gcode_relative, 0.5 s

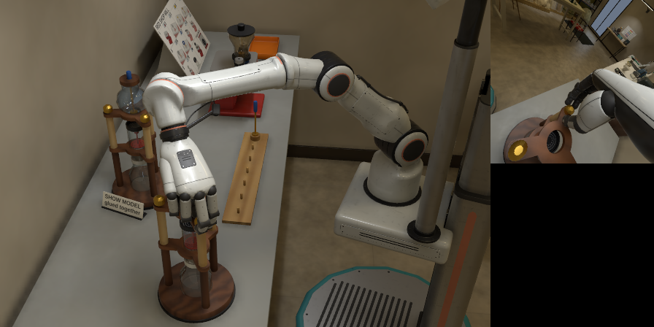R 412 551 326, 1 -1 -100, -73 68 -1, 26, tips 21 40 178, 34 86 179, 9 88 178, -14 57 94, -30 56 85. Base. Camera -103 1466 1244, 32 -74 -59, -92 -40 -1

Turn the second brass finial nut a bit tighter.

G91 G1 X0.2 Y0.3 Z0.4 A0.0 B0.1 C0.0 S2.9
M100 (thumb) 2.9 27.2 -9.5
M100 (index) -2.9 -15.1 -5.0
M100 (middle) -0.8 -13.9 -5.4
M100 (ring) 0.0 0.1 -3.9
M100 (little) 0.4 0.0 -3.7
